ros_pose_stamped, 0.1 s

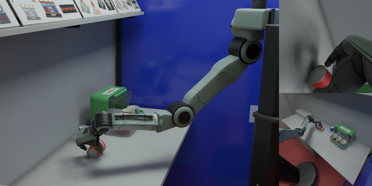R 500 548 50, 30 -53 -79, 87 50 0, 39, tips 19 16 149, 19 95 150, 8 52 88, -13 49 78. Base. Camera -826 1387 742, 74 -63 -26, -65 -76 1
pose: {position: {x: 0.5003, y: 0.5479, z: 0.0499}, orientation: {x: 0.474, y: 0.819, z: -0.163, w: 0.280}}
gripper: {position: 0.0388}
thumb: {thumb_x: 0.0190, thumb_y: 0.0159, thumb_z: 0.1488}
index: {index_x: 0.0193, index_y: 0.0952, index_z: 0.1502}
middle: {middle_x: 0.0082, middle_y: 0.0523, middle_z: 0.0881}
ring: {ring_x: -0.0134, ring_y: 0.0487, ring_z: 0.0778}
base: {forward: 0.0000, left: 0.0000, turn_left: 0.000}

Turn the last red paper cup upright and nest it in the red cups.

pose: {position: {x: 0.4938, y: 0.5588, z: 0.0678}, orientation: {x: 0.474, y: 0.817, z: -0.164, w: 0.284}}
gripper: {position: 0.0502}
thumb: {thumb_x: 0.0191, thumb_y: 0.0087, thumb_z: 0.1488}
index: {index_x: 0.0193, index_y: 0.1024, index_z: 0.1502}
middle: {middle_x: 0.0082, middle_y: 0.0523, middle_z: 0.0891}
ring: {ring_x: -0.0134, ring_y: 0.0487, ring_z: 0.0798}
